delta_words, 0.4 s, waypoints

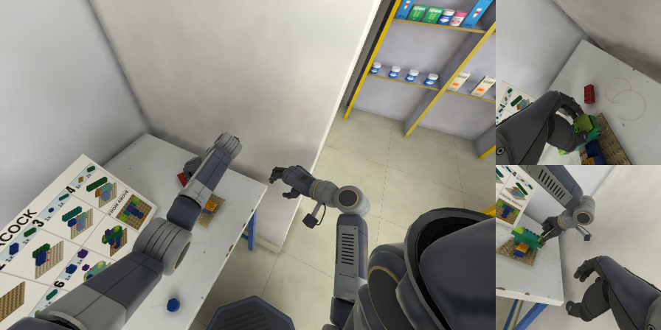R 105 565 372, -31 89 33, -61 -45 66, 46, tips 15 16 125, 23 77 126, 6 77 125, -10 40 66, -21 39 59. L -182 623 435, -14 96 -23, 88 1 -47, 26, tips 15 -27 124, 24 -68 125, 6 -68 125, -10 -43 55, -22 -42 51. Base. Head -15 50. Camera 711, 0 77 64, 100 0 0

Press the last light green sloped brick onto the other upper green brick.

R right 0 open 1t501500500i500500500m500500500r500500500l500500500 L down 4 close 15t503473490i498515496m500513495r500500500l500500500 E501500
